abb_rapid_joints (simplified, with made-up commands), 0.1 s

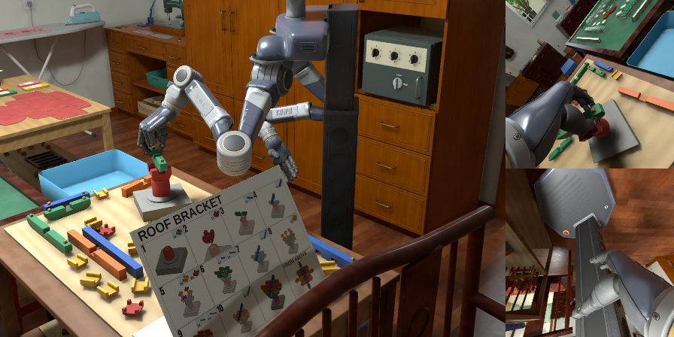R joints -3 -34 9 112 39 -115 77, 85 -82 763, -42 90 -13, -31 -27 -91, 96, tips 15 -12 123, 21 106 124, 4 106 125, -13 107 122, -28 104 102. L joints 71 64 -74 125 37 -105 63, 423 317 977, 0 3 -100, -86 -52 -2, 14, tips 15 -32 124, 24 -61 125, 6 -62 125, -10 -42 56, -22 -42 51. Torso joints 558. Base. Camera -141 1844 1606, 16 -90 -40, -99 -16 -3
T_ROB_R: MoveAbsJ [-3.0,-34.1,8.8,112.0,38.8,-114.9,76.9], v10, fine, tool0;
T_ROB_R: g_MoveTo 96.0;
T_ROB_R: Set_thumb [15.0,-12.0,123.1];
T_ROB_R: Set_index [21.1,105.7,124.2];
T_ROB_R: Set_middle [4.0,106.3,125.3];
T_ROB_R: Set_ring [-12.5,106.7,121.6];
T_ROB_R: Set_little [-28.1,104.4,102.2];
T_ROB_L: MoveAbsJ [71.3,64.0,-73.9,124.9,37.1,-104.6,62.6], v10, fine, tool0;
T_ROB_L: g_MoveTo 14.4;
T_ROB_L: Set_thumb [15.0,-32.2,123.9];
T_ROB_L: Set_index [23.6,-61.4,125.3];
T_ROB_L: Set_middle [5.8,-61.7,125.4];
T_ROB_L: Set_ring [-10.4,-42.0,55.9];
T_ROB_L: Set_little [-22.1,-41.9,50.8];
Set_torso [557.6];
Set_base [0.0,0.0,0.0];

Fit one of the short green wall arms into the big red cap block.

T_ROB_R: Set_thumb [14.9,-12.0,123.1];
T_ROB_L: MoveAbsJ [71.7,63.3,-75.1,124.9,36.0,-104.0,62.7], v50, fine, tool0;
T_ROB_L: g_MoveTo 0.0;
T_ROB_L: Set_thumb [18.1,-56.4,114.6];
T_ROB_L: Set_index [21.8,-49.5,121.3];
T_ROB_L: Set_middle [5.1,-49.9,119.4];
T_ROB_L: Set_ring [-10.6,-42.3,55.8];
T_ROB_L: Set_little [-21.7,-41.9,50.6];
Set_base [-0.1,0.0,0.0];
